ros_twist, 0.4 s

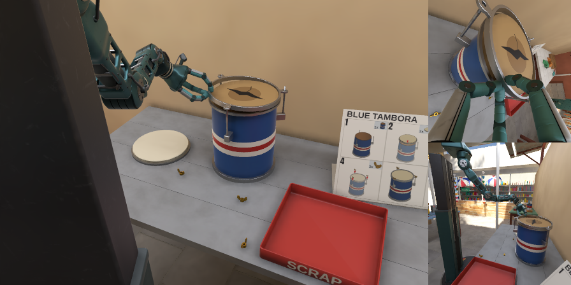R 629 -186 313, 7 -82 -57, -83 -36 42, 4, tips 0 -4 145, 16 9 152, -7 4 146. Base. Camera -459 -261 831, 83 4 -55, 3 -100 -4

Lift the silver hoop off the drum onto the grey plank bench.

twist: {linear: {x: -0.001, y: -0.001, z: 0.048}, angular: {x: 0.00, y: 0.00, z: 0.00}}
gripper: {position: 0.027}
thumb: {thumb_x: 0.000, thumb_y: 0.000, thumb_z: 0.000}
index: {index_x: 0.000, index_y: 0.000, index_z: 0.000}
middle: {middle_x: 0.000, middle_y: 0.000, middle_z: 0.000}
cmd_vel: {linear: {x: 0.000, y: 0.000}, angular: {z: 0.000}}
